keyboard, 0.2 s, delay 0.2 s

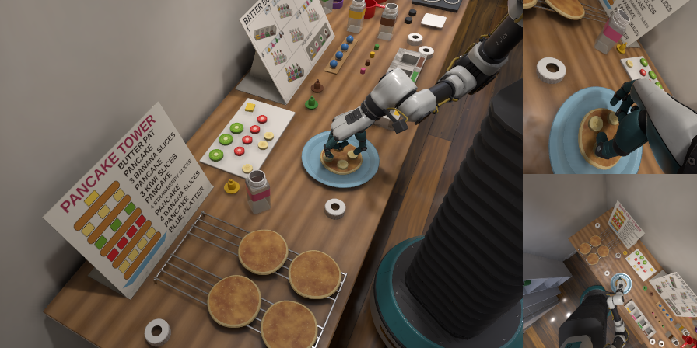R 185 834 742, 0 100 0, -99 0 -14, 34, tips 17 15 116, 16 83 119, 6 44 88, -9 40 66, -22 39 59. Base. Camera 1760, -3 77 63, 100 4 0

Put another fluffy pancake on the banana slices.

> z62 thumb -2 0 1 index 0 1 0 middle 0 0 -1
